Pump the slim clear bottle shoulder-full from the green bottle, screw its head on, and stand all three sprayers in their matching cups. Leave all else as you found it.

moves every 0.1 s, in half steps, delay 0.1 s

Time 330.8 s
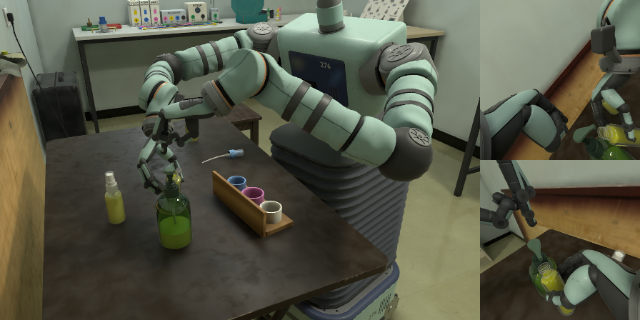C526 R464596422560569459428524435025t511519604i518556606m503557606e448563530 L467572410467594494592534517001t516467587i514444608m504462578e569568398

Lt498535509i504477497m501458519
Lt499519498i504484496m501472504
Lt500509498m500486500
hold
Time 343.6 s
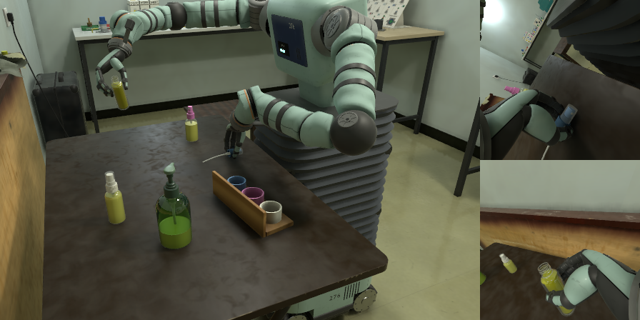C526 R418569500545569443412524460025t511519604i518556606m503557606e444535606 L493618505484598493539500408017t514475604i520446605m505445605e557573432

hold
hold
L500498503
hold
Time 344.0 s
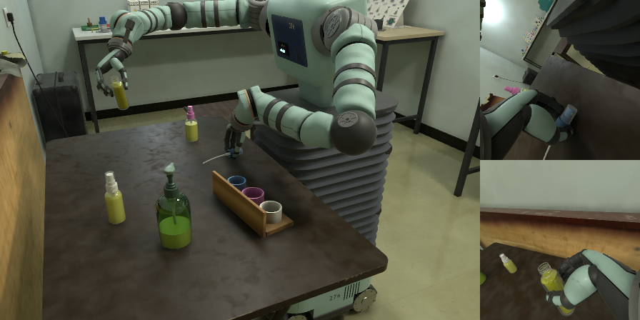C526 R418569500545569443412524460025t511519604i518556606m503557606e444535606 L493618505484598493539500408017t514475604i520446605m506445605e557573433

hold
hold
R509502499500498507500 L501478502e493496497
R518508495500496514500 L500456500500498500500e487486492
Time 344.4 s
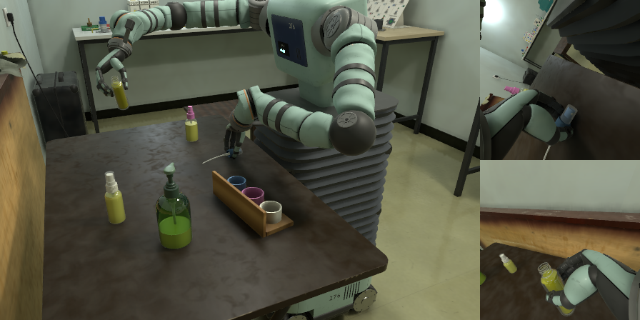C526 R418569500544569443411524460025t511519604i518556606m503557606e443535606 L493618505484598493539500408017t514475604i520446605m506445605e556573432

R526516492500492524500 L497438500503494498500e485470486
R535522488499488530500 L492424496510492498500e487458482
R545528483497486531500 L487426492519486496500
R551536482495484531500 L481436487527476493500t500485495i499507498m499508497
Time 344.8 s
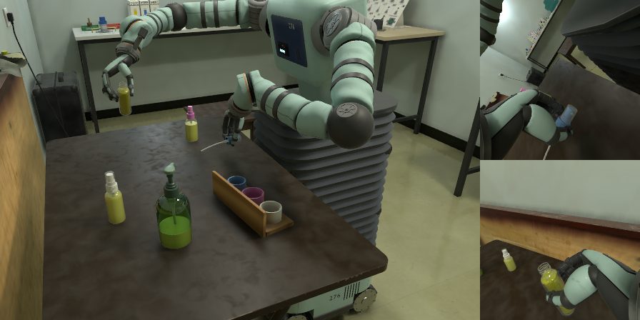C526 R424574498534577446412506453025t511519604i518556606m503557606e444537606 L491604504485599498543505410017t514475604i520446605m506445605e555565429

R557542477487482524500 L473448482535470490500t500483495i499508498
R560548475480482514500 L466460480542466490500t501482494m499509497
R556548478477482499500 L465466478545464491500
R551544482475484486500 L467468477545462491500i499509497m500510496
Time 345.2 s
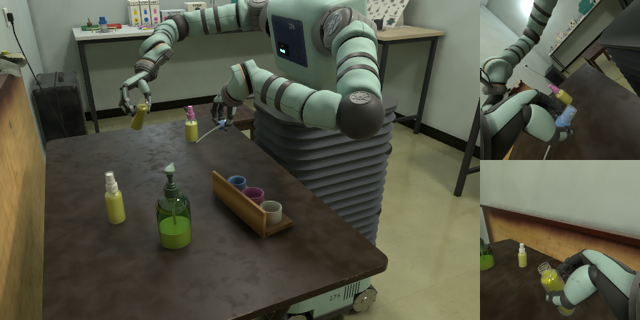C526 R435583493529576442418489444025t511519604i518556606m503557606e445546606 L486594501490598519561521424016t513475604i520446605m505445605e558562427

R543536485475486478500 L467468477545460491500
R535530488479488473500 L467468477545462491500
R531526488481488469500 L466468480545462491500
R529526489485488469500 L466470480545462491500
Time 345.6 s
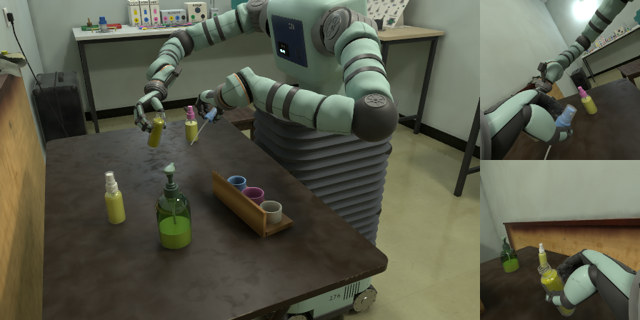C526 R445591489546560435423491437025t511519604i518556606m503557606e448558605 L478587496487587548581537455016t513475604i520447605m505446605e565563427

R525526490488490469500 L468470479545462491500e514526512
R517528493489494471500 L469468480545462491500
R509534499493496480500 L469470480545462491500
R510542500496496488500 L470470482545462491500
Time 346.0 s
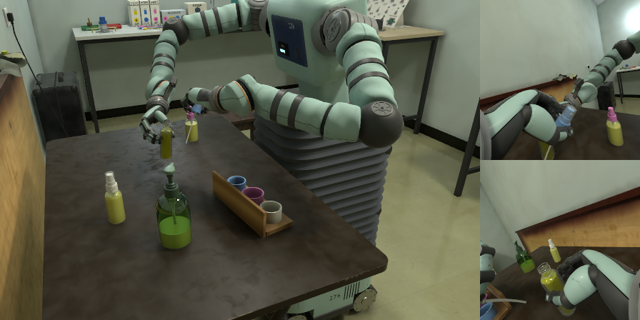C526 R450598486563540433427501432025t511519604i518556606m503557606e445545595 L470580492476567570592539494016t513475604i520447605m505446605e568568429

R507534503498498494500 L470468485545462491500
R505524504 L468468486544462489500
R504516502 L470468485544462489500
R503508500 L470470485545462491500
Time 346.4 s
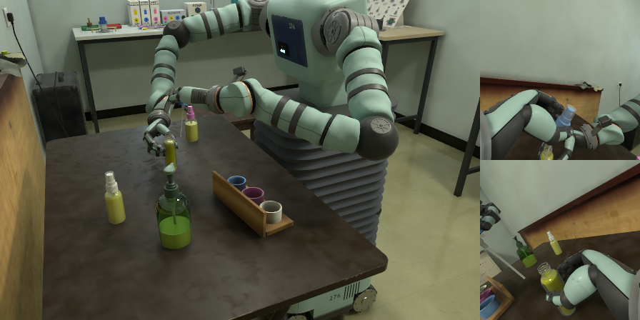C526 R451606486566535434428504430025t511519604i518556606m503557606e447549590 L461572487457541580590524536016t513475604i520447605m505446605e568583439

R504510502t504531490m500488496 L470472485542462490500
R504512502 L474478487539466490500
L481496491525476494500
L490514497510488498500
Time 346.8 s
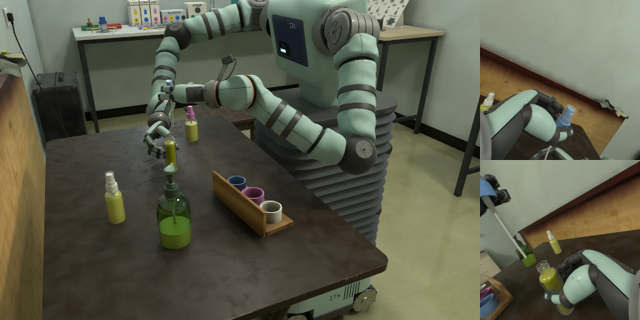C526 R451607486566535434428504430025t515518605i519556606m503557606e447550589 L455567484438520576578503562016t513475604i520447605m505446605e563597453

L498512501504496499500t500488496i499505498m500507497
L501502502
Li499505499
hold
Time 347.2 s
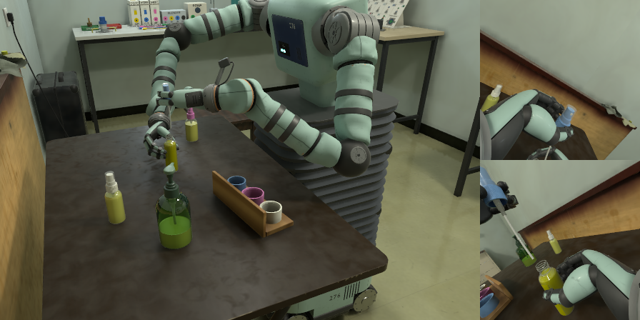C526 R451607486566535434428504430025t515518605i519556606m503556606e447550589 L454569484436518575576500565017t513475604i520447605m505446605e564598455

L500498500498500501500
L500502500489500505500
L500508500480500509500
L500520503485500506500
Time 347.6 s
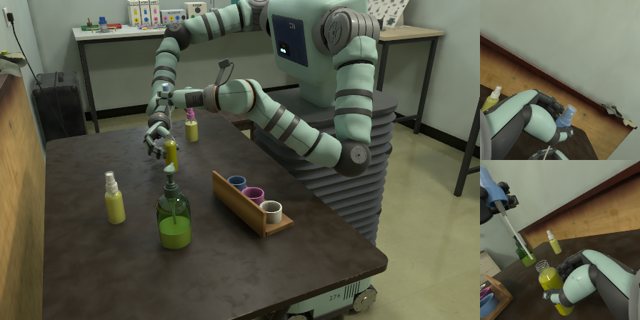C526 R451607486566535434428504430025t515518605i519556606m503556606e447550589 L454570483435521574576506565017t513475604i520446605m505446605e564598455

L498532504494500502500
L496536505
L496538505
L498538504
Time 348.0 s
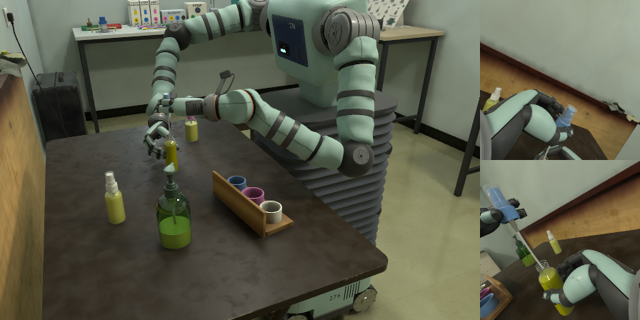C526 R451607486566535434428504430025t515518605i519556606m503556606e447550589 L454576484435523572576511564017t513475604i520446605m505446605e566600457

L498538504
L498540504
L498538501
L500534500
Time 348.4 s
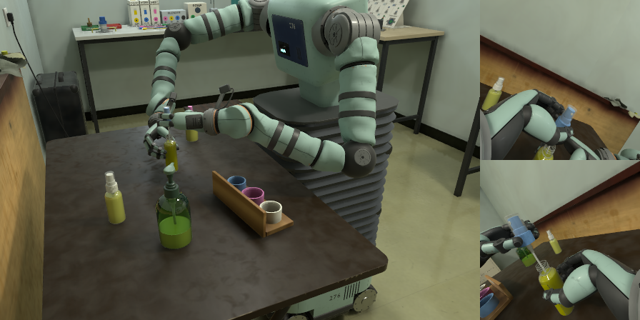C526 R451607486566535434428504430025t515518605i519556606m503556606e447550589 L453586485435523572576511564017t513475604i520446605m505446605e569601459

L501530502
L501518502
L500504500
hold
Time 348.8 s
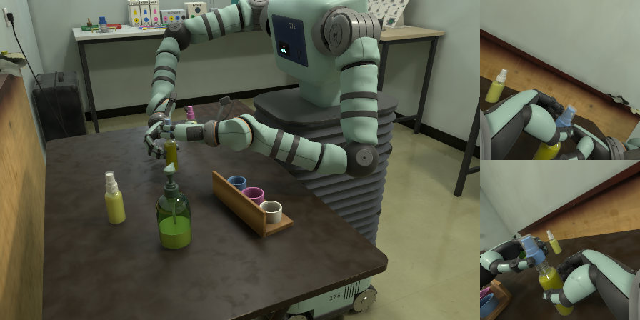C526 R451607486566535434428504430026t515518605i519556606m503556606e447550589 L453592485435523572576511564017t513475604i520446605m505446605e570601460

hold
L500500500501500502500
L501506502504500502500
L501508502
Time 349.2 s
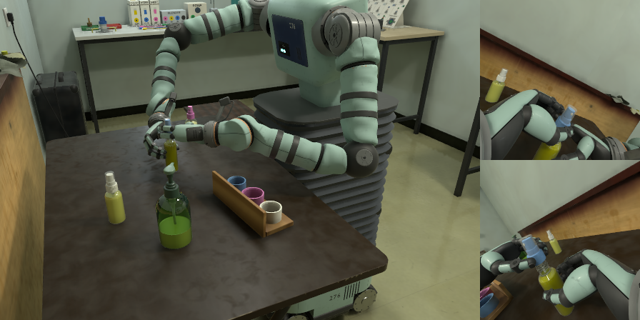C526 R451607486566535434428504430026t515518605i519556606m503557606e447550589 L453592485435522573576511564017t513475604i520446605m505446605e570601460

L498506501
L498506501
L501506502
L501506502
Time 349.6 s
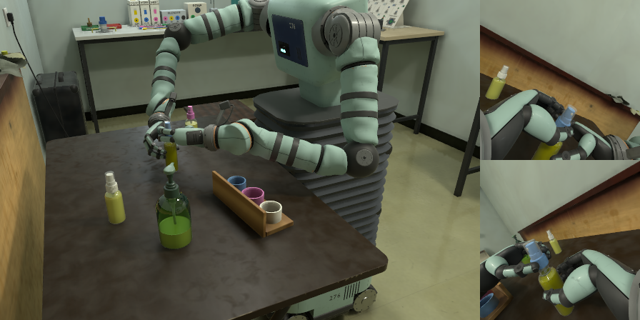C526 R451607486566535434428504430026t515518605i519556606m503557606e447550589 L453595485435521573576510565017t513475604i520446605m505446605e571601460

L500506500
hold
hold
Rt501537485i498477491m501486495 Lt500490497m500505498
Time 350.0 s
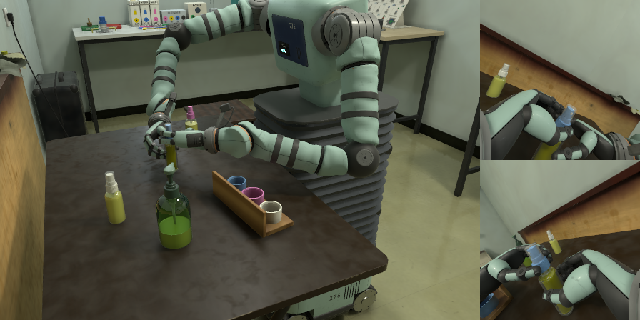C526 R451607486566535434428504430026t515518605i519556606m503557606e447550589 L453596485435521573576510565016t513475604i520446605m505446605e571601460

Rt504547475i498469485m501482492 Lt500497499i500502499m500502499
Rt504548473i498468484m501481491 Lt500501500i500499500m500499500
Lt500501500i500498500m500499500
Lt500502500i500498500m500498500
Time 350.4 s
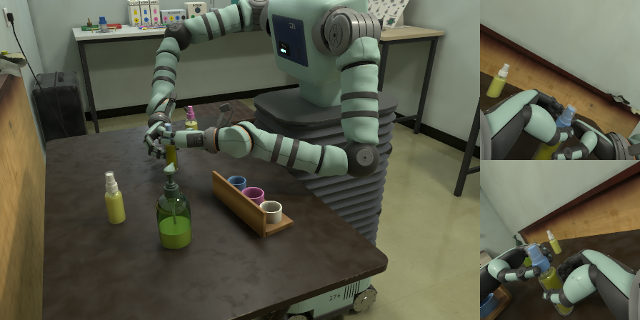C526 R451607486566535434428504430025t516518605i518556606m504556606e447550589 L453596485435521573576510565018t514476604i520446605m505445605e571601460

Lt500502500i500498500m500498500
Lt499506500i500494500m500494500
Lt499507500i500493500m500493500
hold
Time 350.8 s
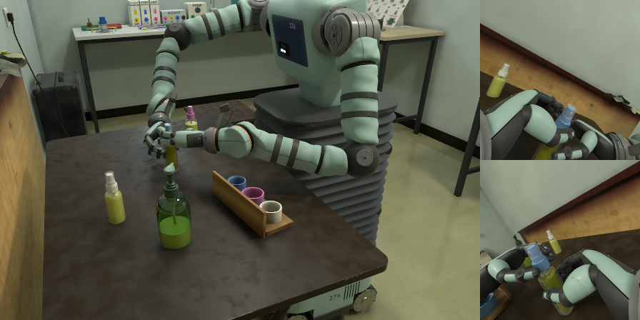C526 R451607486566535434428504430025t516519605i518556606m505556606e447550589 L453596485435521573576510565027t513480604i520441605m505441605e571601460

hold
hold
hold
hold
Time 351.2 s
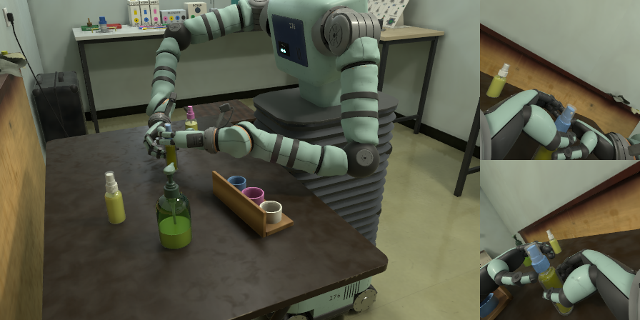C526 R451607486566535434428504430025t516519605i518556606m505556606e447550589 L453596485435521573576510565035t513484604i520437605m505436605e571601460

hold
hold
hold
L502496499
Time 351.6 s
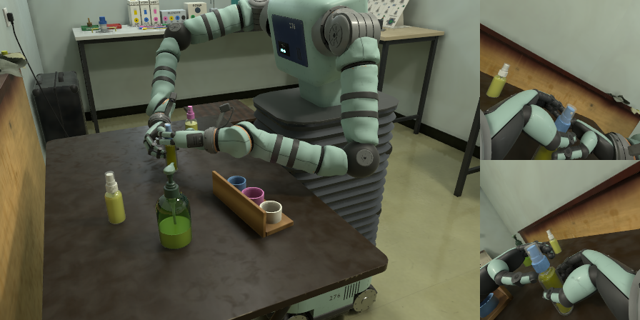C526 R451607486566535434428504430025t516519605i518556606m505556606e447550589 L453596485435521573576510565035t513484604i520437605m505436605e571601460

L508482494
L514468488498500501500
L517456483492502503500
L516452481483504504500
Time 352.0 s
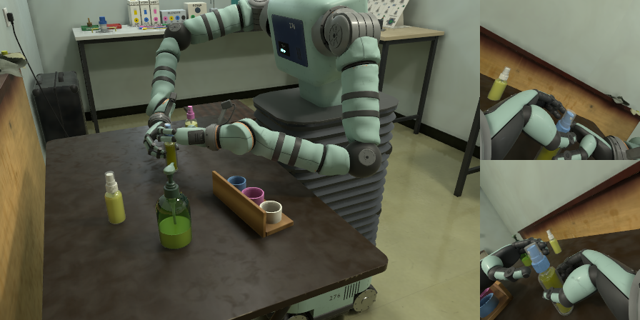C526 R451607486566535434428504430025t516519605i518556606m505556606e447550589 L455591483435522573576512564035t513484604i520437605m505436605e573599457

L509464489468508510500
L502478499457512515500
L497488507453516521500
L496492508454522522500
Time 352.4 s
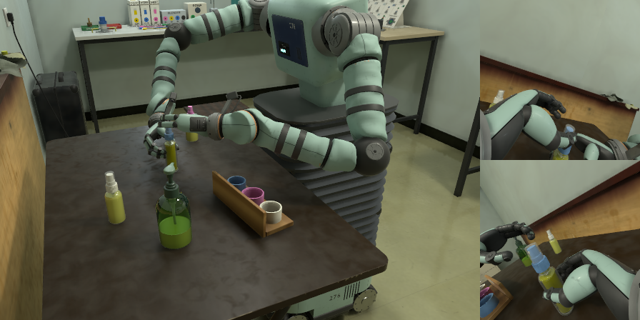C526 R451607486566535434428504430025t516519605i518556606m505556606e447550589 L456585481437535570578534553035t513484604i520437605m505436605e572591446

L495494506457530523500
L495492506460534523500
L493492505463536521500
L495492503465538520500
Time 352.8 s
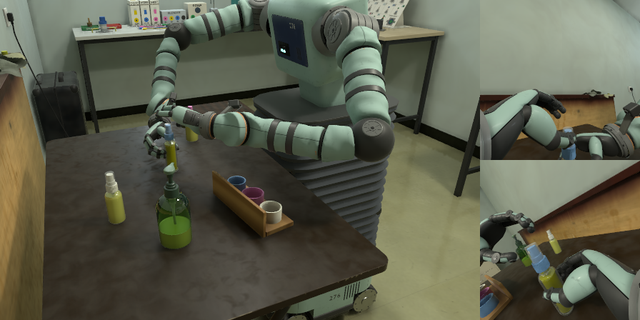C526 R451607486566535434428504430025t516519605i518556606m505556606e447550589 L455585483446547570577560520035t513484604i520437605m505436605e562568429

L497492502464542518500
L495494503464544515500
L495494503464544511500
L495492506462542509500
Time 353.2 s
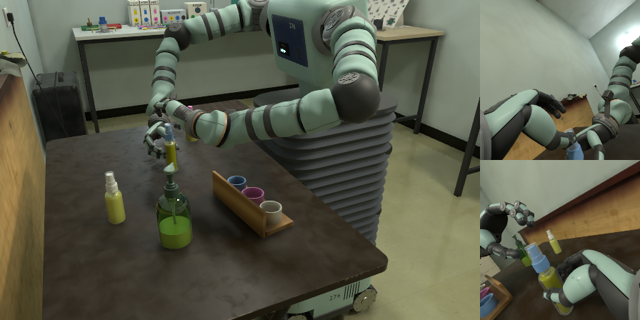C526 R451607486566535434428504430025t516519605i518556606m505556606e447550589 L454584483460560570568570479035t513485604i520437605m505436605e548546425

L495492506463542506500
L496492508462542505500
L494492509458540503500
L494492509457538501500
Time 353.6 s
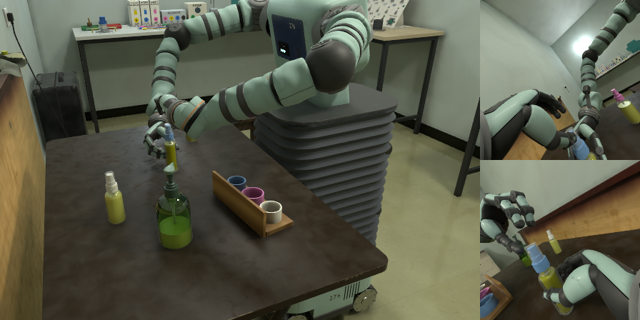C526 R451607486566535434428504430025t516519605i518556606m505556606e447550589 L454584484478577560551561440035t513485604i520437605m505436605e536534427

L494490509456536497500
L494492509453532496500
L495492511451528496500
L496494512451526493500
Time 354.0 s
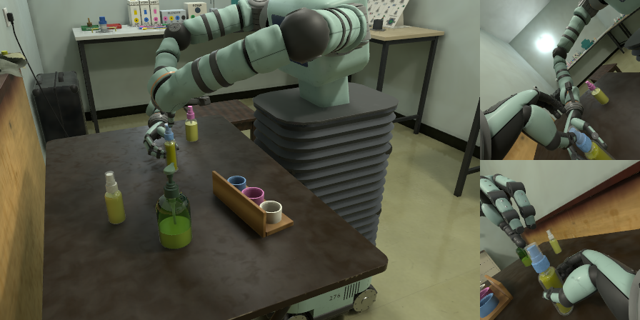C526 R451607486566535434428504430025t516519605i518556606m505556606e447550589 L453583485492594534532535412035t513485604i520437605m505436605e525520434

L498508511454520493500
L499522508462516495500
L499534506475510496500
L500540503486506498500
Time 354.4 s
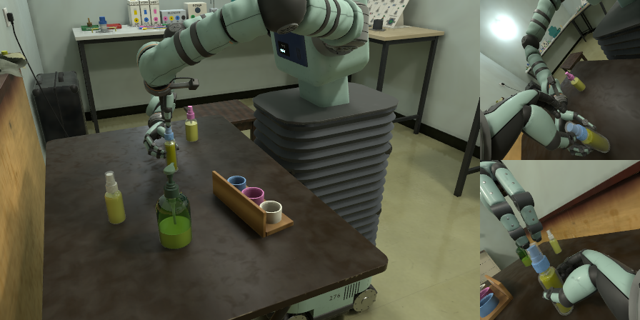C526 R451607486566535434428504430025t516519605i518556606m505556606e447550589 L453586485499600506521506402035t513485604i520437605m505436605e518513440

L501538502
L501530502
L501516502498500501500
hold
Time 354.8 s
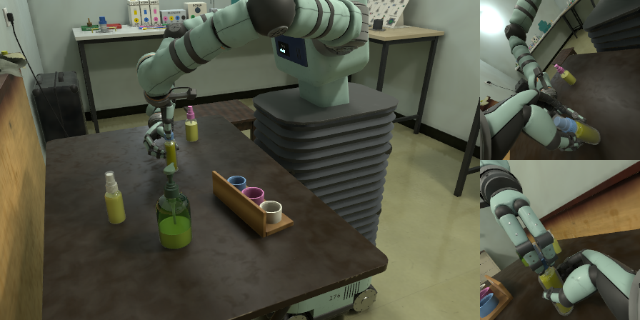C526 R451607486566535434428504430025t516519605i518556606m505556606e447550589 L452595485500600500518500402035t513485604i520437605m505436605e515516443

hold
hold
Lt500495500i500505500m500505500
L500498500503500500500
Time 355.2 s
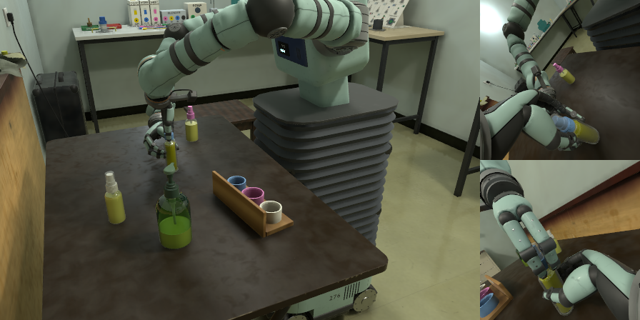C526 R451607486566535434428504430025t516519605i518556606m505556606e447550589 L452595486500600499518499402035t513484604i520437605m505436605e515516443

Lt500495500
Lt500496500i499505500m500505500
Lt500501500i500505500m500504500
Li500505500m500504500
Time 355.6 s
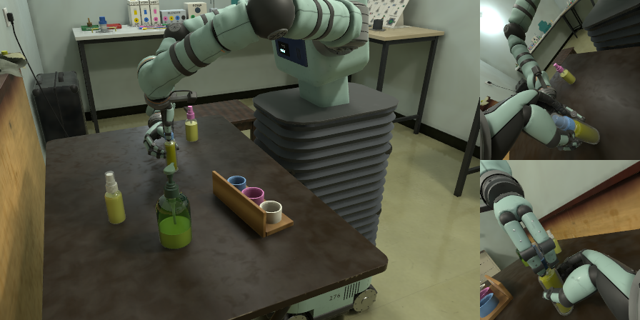C526 R451607486566535434428504430025t516518605i518556606m505556606e447550590 L452595485500600501518501402025t513480604i520443605m505443605e515517442

Li500505500m500505500
Li500505500
Li500505500m500505500
L501498502500506500500i500505500m500505500
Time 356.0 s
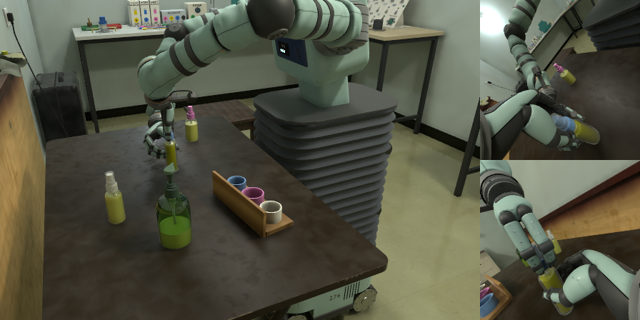C526 R451607486566535434428504430025t516519605i518556606m505556606e447550589 L452595486500600501518501402021t513482604i520449605m505448605e515517442

L503498500498542501500i499500500m500505500
L502500499498582501500m500505500
L502500499499598498500t500495500i499504499m500500499
L503500500499600498500t500491498i499507498m500502498
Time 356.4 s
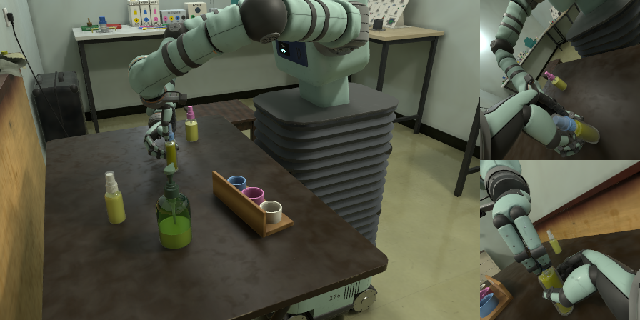C526 R451607485566535434428504430025t516519605i518556606m505556606e447550589 L452595485499600500486500401020t513482604i520449606m505452606e510520446

L503498500500600500500t501487498i499509498m500503498
L503498500500600500500t501490498i499508498
L503498500500600500500t501490498i499509497
L503498500498602501500m500504498
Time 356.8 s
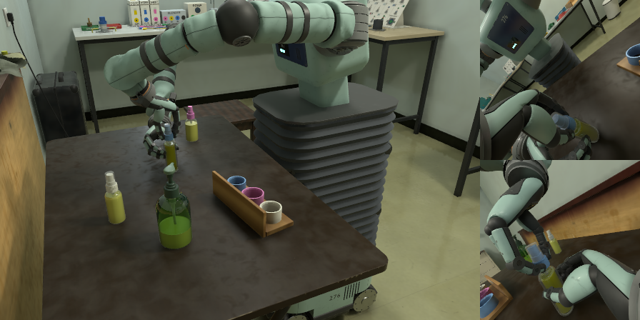C526 R451607485566535434428504430025t517519605i518556606m505557606e447550589 L452595485500600501416500446016t513479604i521449606m505452605e496523466

L504498499498602501500
L503498498498600501500
L502498499500600500500
L502498499500602500500
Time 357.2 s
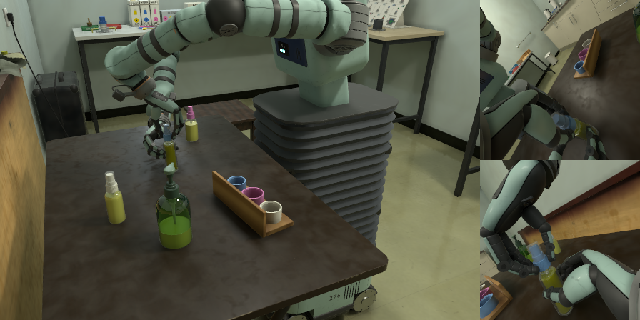C526 R451607486566535434428504430025t517519605i518556606m505557606e447550589 L453595485500600500402500519016t513479604i521450606m505452604e493518477

L502498499500602500500
L500498497501602502500e510452510
L500498497501602502500
L500498500501594502500
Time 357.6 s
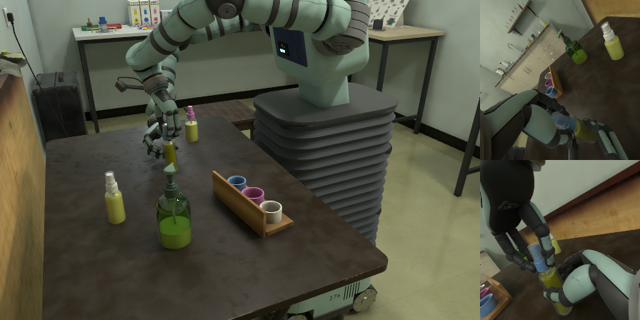C526 R451607486566535434428504430025t517519605i518556606m505557606e447550590 L452595485500600500444500583016t513480604i521450606m505452604e494508480

L501498502501558502500
Lt501493498i498507498m500502499
Lt500498500i499502500m500501500
Lt500501500i500499500m500499500
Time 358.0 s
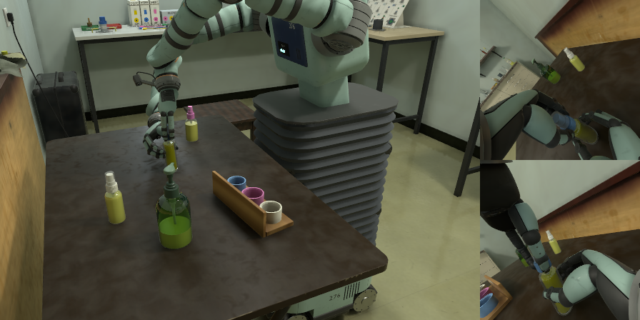C526 R451607486566535434428504430025t517519605i518556606m505557606e447550590 L452595485500600500476500597016t513480604i521449606m505452605e496504479

L501498502502500499500t500502500m500499500
Lt500502500i500499500m500498500
Lt500503500i500498500m500498500
L504498502501500502500t500505500i500493499m500493500
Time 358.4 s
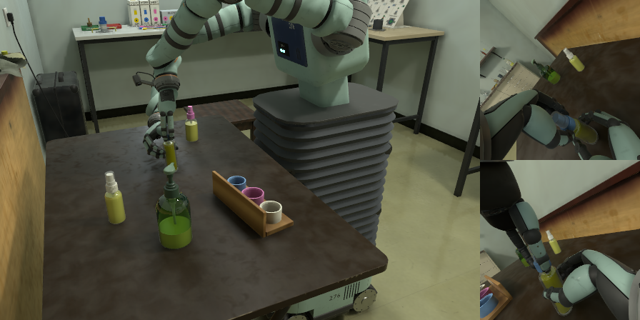C526 R451607486566535434428504430025t517519605i518556606m505557606e447550590 L452595485501600500476500597021t512481604i521447607m505449605e496504479

L503498500t500507500i500487498m500486500
Lt500504500i499489498m500485499
Lt501500500i499494500m500491500
Lt500498500i499500500m500498500
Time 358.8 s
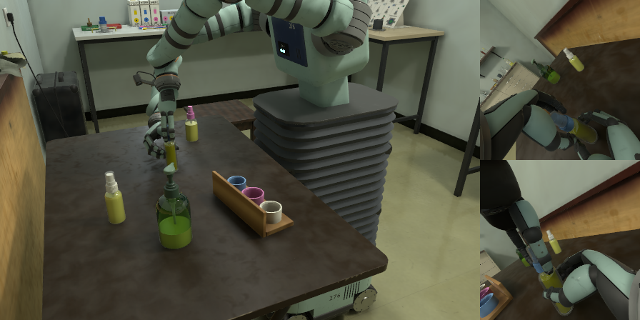C526 R451607486566535434428504430025t517519605i518556606m505557606e447550589 L452595485500600500476500597037t512487604i521437605m505438605e496504479

Lm500502500
L503498500500492500500m500502500
L503498500500456500500t500499500
L502498499500420500500
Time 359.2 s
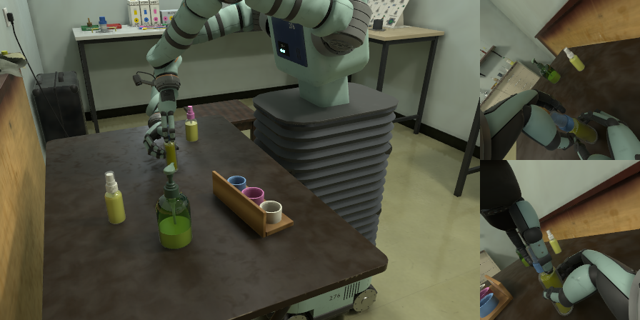C526 R451607486566535434428504430025t517519605i518556606m505557606e447550589 L453595485500600500469500595036t512485604i520436605m505436605e495506479

L503500500500404500500
L503500500500400500500
L503498500500400500500
L503498500500400500500
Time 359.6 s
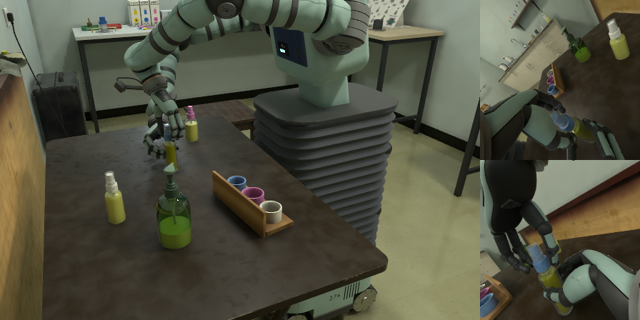C526 R451607486566535434428504430025t517519605i518556606m505557606e447550589 L453595485500600500413500550036t513485604i520436605m505436605e493516479

L503498500501400502500
L503498500501400502500
L503498500502402499500
L503498500502402499500
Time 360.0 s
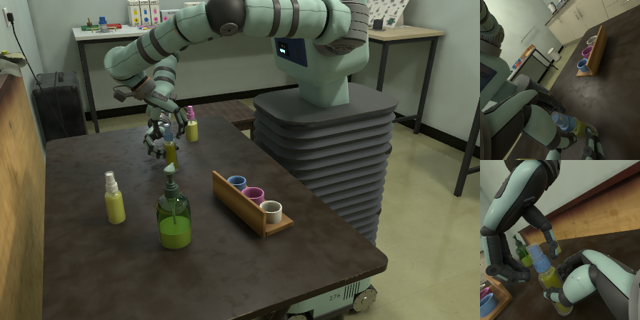C526 R451607486566535434428504430025t517519605i518556606m505557606e447550590 L452595485500600500403499475036t513485604i520436605m505436605e495522470

L503498500500400500500
L503498500501400502500
L503498500501400502500
L501498502501400502500e554488430
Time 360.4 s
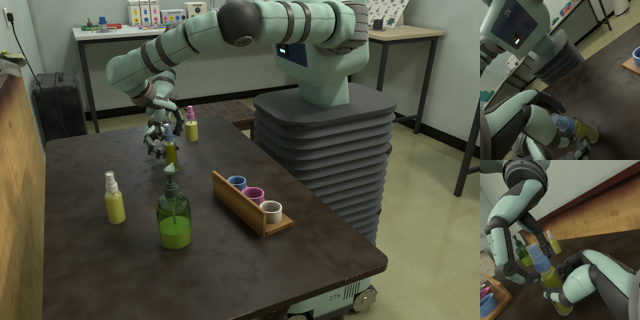C526 R451607486566535434428504430025t517519605i518556606m505557606e447550590 L453595485500600500439500421036t513485604i520436605m505436605e501523457

L500498503501400502500
L500498503501406502500
L501496502501444502500
L501496502501482502500
